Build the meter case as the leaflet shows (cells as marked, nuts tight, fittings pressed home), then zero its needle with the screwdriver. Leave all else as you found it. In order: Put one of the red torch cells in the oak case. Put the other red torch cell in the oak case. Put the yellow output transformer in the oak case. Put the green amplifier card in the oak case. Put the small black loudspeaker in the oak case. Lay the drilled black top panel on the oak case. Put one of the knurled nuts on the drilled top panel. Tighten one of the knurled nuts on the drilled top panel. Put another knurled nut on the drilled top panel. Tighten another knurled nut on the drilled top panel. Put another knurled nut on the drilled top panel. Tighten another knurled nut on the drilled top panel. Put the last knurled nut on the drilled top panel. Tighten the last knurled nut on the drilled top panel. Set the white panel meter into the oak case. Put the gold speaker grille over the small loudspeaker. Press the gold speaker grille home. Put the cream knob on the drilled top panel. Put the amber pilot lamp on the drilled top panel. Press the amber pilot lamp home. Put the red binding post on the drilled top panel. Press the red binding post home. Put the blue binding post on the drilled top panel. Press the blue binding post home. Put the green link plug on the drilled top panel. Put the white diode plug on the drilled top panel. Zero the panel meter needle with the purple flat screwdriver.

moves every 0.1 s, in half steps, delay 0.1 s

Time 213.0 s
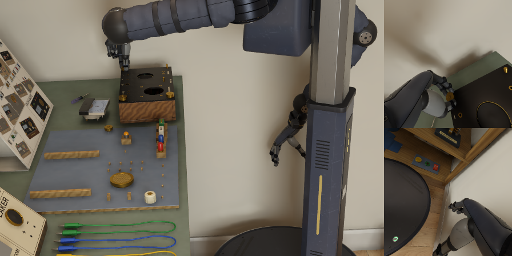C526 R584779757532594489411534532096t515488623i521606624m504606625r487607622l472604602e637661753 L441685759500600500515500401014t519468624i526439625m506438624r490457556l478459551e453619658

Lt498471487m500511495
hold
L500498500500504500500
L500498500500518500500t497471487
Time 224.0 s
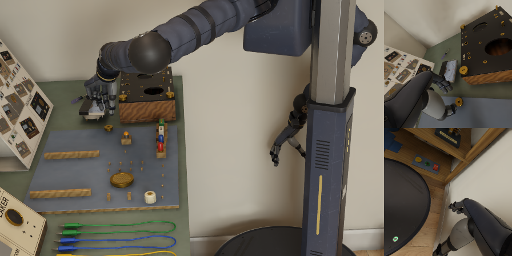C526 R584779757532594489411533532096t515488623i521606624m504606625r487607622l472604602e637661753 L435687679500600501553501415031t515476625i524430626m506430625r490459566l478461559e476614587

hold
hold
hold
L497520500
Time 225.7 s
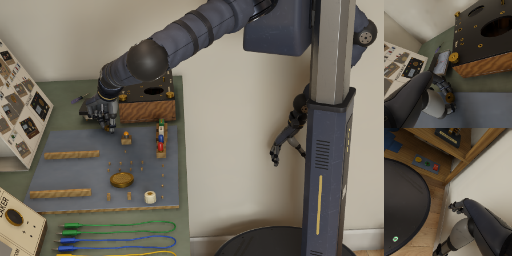C526 R584779757532594489411533532096t515488623i521606624m504606625r487607622l472604602e637661753 L435701679500600500553499415020t515471625i524437626m506436625r490459566l478461559e474619590

Lt500494498i500503499m500501499
Lt501486495i499506497m500504497r500500498l501499498
Lt502479493i498509497m499508496r500500497
Lt502478492i498510496m499509496l501499497
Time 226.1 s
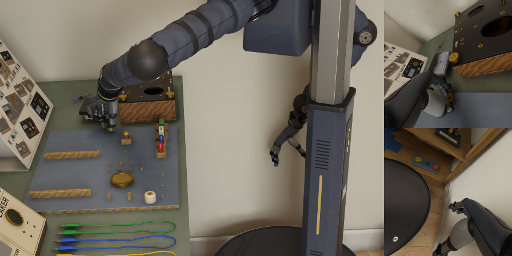C526 R584779757532594489411534532096t515488623i521606624m504606625r487607622l472604602e637661753 L435701679500600500553499415017t515470625i524438626m507437625r490459565l479461558e474619590

L500496500t502480493i498511496m499510496r500500497
L500470500r500500497l500500498
L500440503t502481494i498512496l500500498
L504422511r500500497l500500498
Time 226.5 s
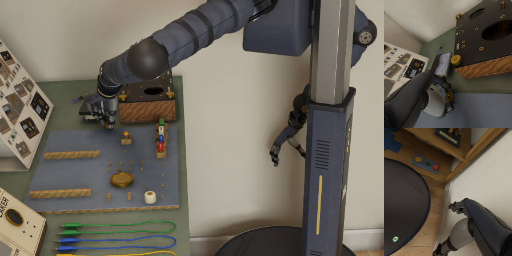C526 R584779757532594489411534532096t515488623i521606624m504606625r487607622l472604602e637661753 L435697678500600500553500415015t515468624i524439625m505437625r490459561l479460556e474618590

L513418523e497474498
L524428544500498500500r500499497l500499498e485482513
L532442566
L540462582500498500500
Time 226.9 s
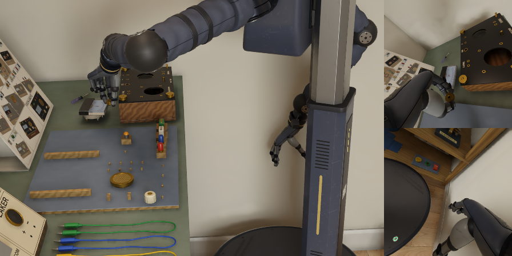C526 R584779757532594489411534532096t515488623i521606624m504606625r487607622l472604602e637660753 L440680687500600500554500416015t515469624i524439625m505437625r490459558l478459553e472614591

L545480591500496500500r500499498l500499498
L547492595
L549496597500498500500e452524587
L549500597500498500500
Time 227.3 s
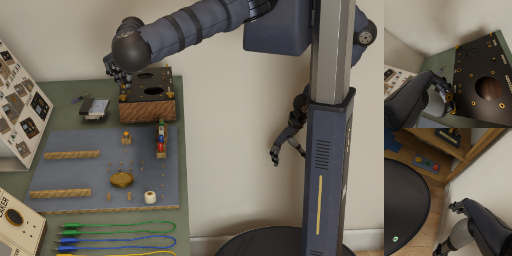C526 R584779757532594489411533532096t515488623i521606624m504606625r487607622l472604602e637661753 L450677708500600500555500417015t515469624i524439625m505437625r490458556l478458551e462619607

L549498597500498500500
L549498597500496500500
L547498595
L549498597502498501500e485520610
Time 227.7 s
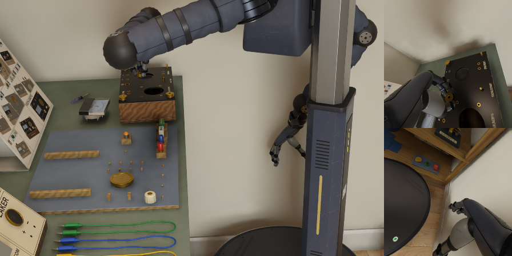C526 R584779757532594489411534532096t515488623i521606624m504606625r487607622l472604602e637661753 L460677728500600500557500418015t515469624i524439625m505437625r490458556l478458551e456626629

L550498595502498501500e492514611
L550498595500496500500e499514611
L549498594e508514610
L544498587500498500500e514510599
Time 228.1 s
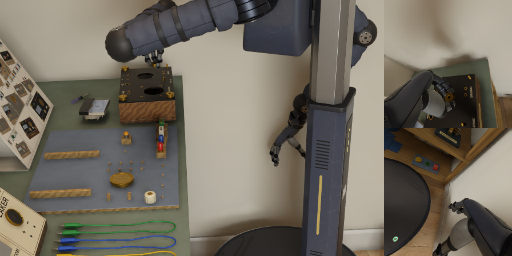C526 R584779757532594489411534532096t515488623i521606624m504606625r487607622l472604602e637661753 L471676749500600500559499419015t515469624i524439625m505437625r490458556l478458551e455629653

L538500578502498501500e519510586
L528510555e517510559
L518518532
L507514513
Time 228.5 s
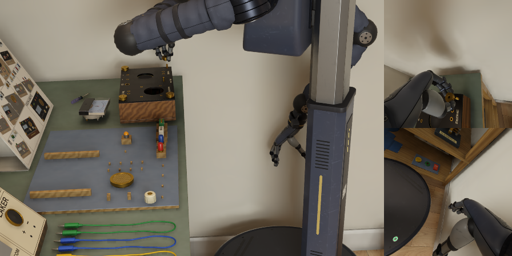C526 R584779757532594489411534532096t515488623i521606624m504606625r487607622l472604602e637661753 L477678762500600500560500420015t515469624i524439625m505437625r490458556l478458551e459631667

hold
hold
hold
L501506496
L499510494500500497500
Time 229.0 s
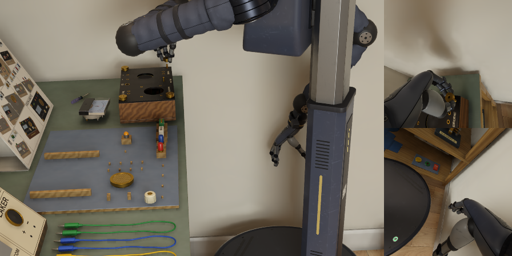C526 R584779757532594489411534532096t515488623i521606624m504606625r487607622l472604602e637661753 L477679762500600500560500420015t515469624i524439625m505437625r490458556l478458551e459631668

L499510494
L498508499
L500510500
L500512500
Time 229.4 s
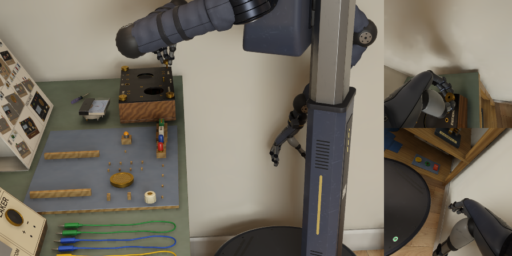C526 R584779757532594489411534532096t515488623i521606624m504606625r487607622l472604602e637661753 L477681761501600500560499420015t515469624i524439625m505437625r490458556l478458551e459632666

L500512500
L500512500
hold
hold
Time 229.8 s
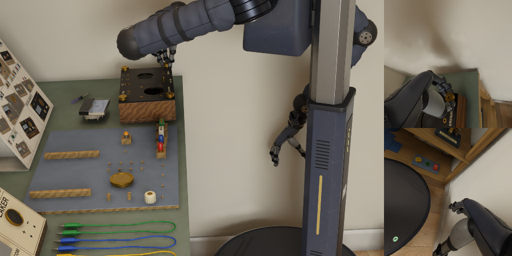C526 R584779757532594489411534532096t515488623i521606624m504606625r487607622l472604602e637661753 L477684762501600500560499420015t515469624i524439625m505438625r490458556l478458551e460634666

Lt501485495i498508497m500507497r499499500
L501500498500500503500t500495499i499503499m500503499r500499500
Lt500501500i500499500m500499500r500501500
Lt500502500i500498500m500498500r500501500
Lt500503500i500497500m500497500
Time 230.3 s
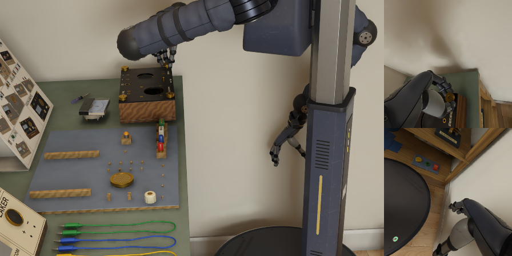C526 R584779757532594489411534532096t515488623i521606624m504606625r487607622l472604602e637661753 L477684762500600500560500420018t515470624i525438626m505436625r490458556l478458551e460634666

Lt500504500i500496500m500496500
Lt500505500i500493500m500493500r500500503l500502504
Li499494500m501495500r500501503l500501503
Li499497500m501498500r500501507l501502506
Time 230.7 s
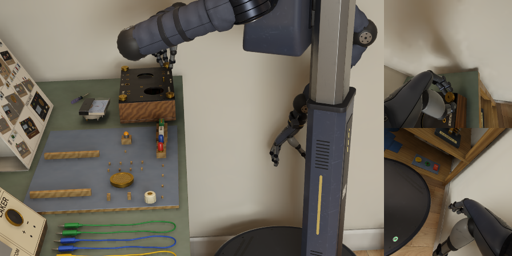C526 R584779757532594489411534532096t515488623i521606624m504606625r487607622l472604602e637661753 L477684761500600500560500420026t515474624i525433625m505432625r490458557l478459552e460634666

Ll500500503
L504498495l500500503
L508496493r500500502l500500502
L514498501r500500502
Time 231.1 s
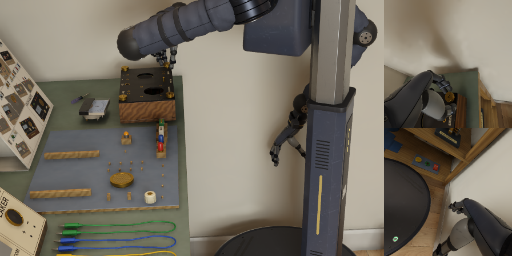C526 R584779757532594489411534532096t515488623i521606624m504606625r487607622l472604602e637661753 L477684761500600500560500420031t515476624i524430625m506430625r490460563l478460557e460634666

L520500513r500500502
L529500512m500502500l501500501
L529500502r500500501
L527500488
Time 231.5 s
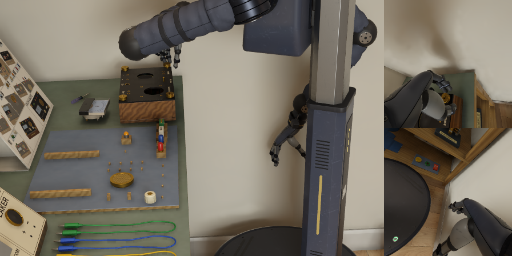C526 R584779757532594489411534532096t515488623i521606624m504606625r487607622l472604602e637661753 L482683763500600500560500420031t515476624i524430625m506429626r490460565l479460559e461635669

L520500478m500502499l500501501e496498492
L508500471
L495498471
L480502474498498499500m499502500
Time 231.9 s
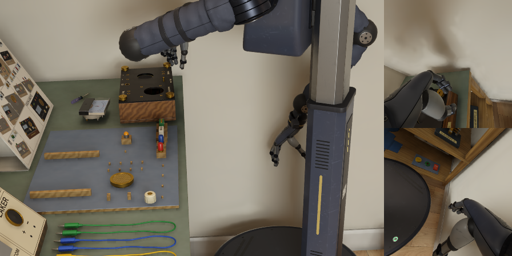C526 R584779757532594489411533532096t515488623i521606624m504606625r487607622l472604602e637661753 L486683759500600501559501420031t515476624i524430625m507430625r490460566l479461560e461635668

L468502475
L461504475
L464506477m498495502
L464506487m499494502
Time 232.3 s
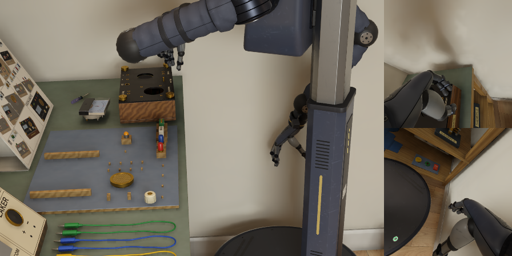C526 R584779757532594489411533532096t515488623i521606624m504606625r487607622l472604602e637661753 L482683753500600501559500420027t515476624i524433625m506435624r490460566l479461560e459634660

L463504499i500496501
L466502511i500493501m501498500
L474502523i501490502
L489502534i501488502m501500500
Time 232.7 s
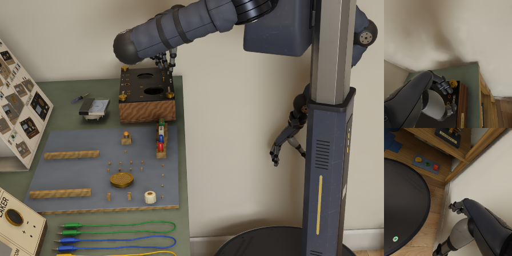C526 R584779757532594489411533532096t515488623i521606624m504606625r487607622l472604602e637661753 L476683753500600500560500420027t515476624i523438624m506430625r490460566l479461560e458634658

L506502538i502488502
L519500530i502492501e507498531
L527500521i501498500e506498528
L524498518i500504500
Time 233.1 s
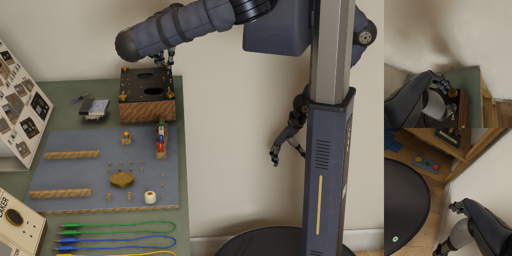C526 R584779757532594489411534532096t515488623i521606624m504606625r487607622l472604602e637661753 L476684759501600500560499420033t515476624i524425626m507430625r490460566l479461560e459633664

L522500517i499505499
L527500511i499505499
L532500502
L527500488i500501500m500502499
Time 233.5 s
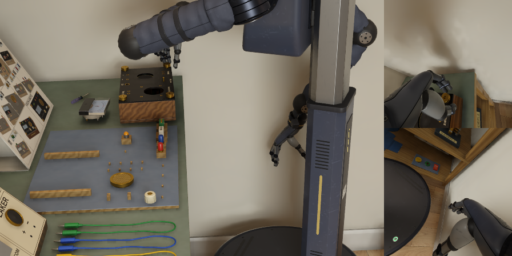C526 R584779757532594489411534532096t515488623i521606624m504606625r487607622l472604602e637661753 L481684763500600500560500420032t515476624i524429625m507429626r490460566l479461560e461634669

L518500476m499503499
L507500472m500501500
L495500471
L481502472m499502500
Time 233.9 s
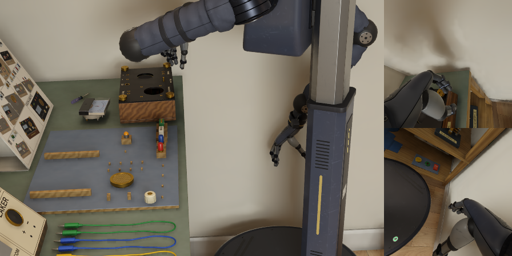C526 R584779757532594489411534532096t515488623i521606624m504606625r487607622l472604602e637661753 L486683759500600500559500420032t515476624i524430625m507428626r490460566l479461560e461636666

L468502475m498503499
L461504475
L463506476m498496501e489488471
L464506487m499494502
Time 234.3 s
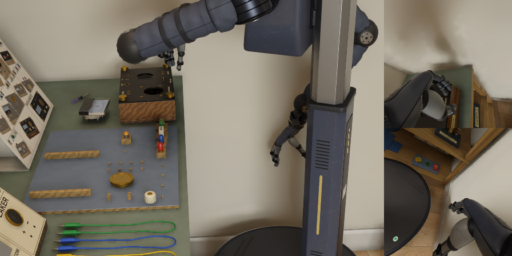C526 R584779757532594489411533532096t515488623i521606624m504606625r487607622l472604602e637661753 L482683753500600501559500420028t515476624i524432625m506435624r490460566l479461560e459634660

L463504499
L467504513i500493502m501499501
L474502523i501490502m501500500
L487502533i501487503
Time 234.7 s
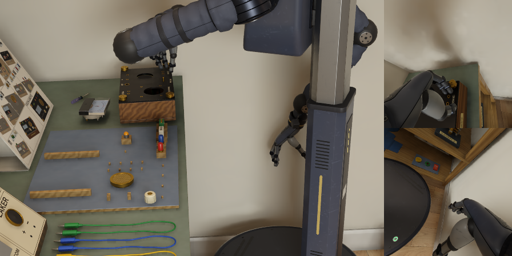C526 R584779757532594489411533532096t515488623i521606624m504606625r487607622l472604602e637661753 L476683753500600500560500420026t515476624i523439623m506430625r490460566l479461560e458633658

L503502538i502484503
L520502533i502487502
L530500523i502494500
L526500518i500503499
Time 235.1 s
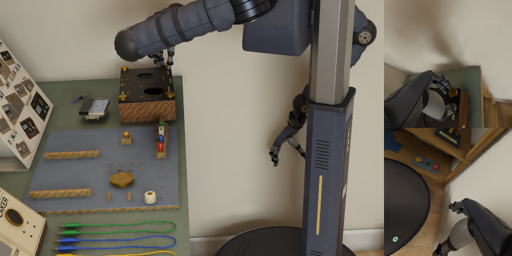C526 R584779757532594489411534532096t515488623i521606624m504606625r487607622l472604602e637661753 L476684759501600500560500420033t515476624i524425626m506430625r490460566l479461560e459633664

L523500516i500506499
L525500510
L532500502i500504500m500503499
L529500489m500503499e500500503
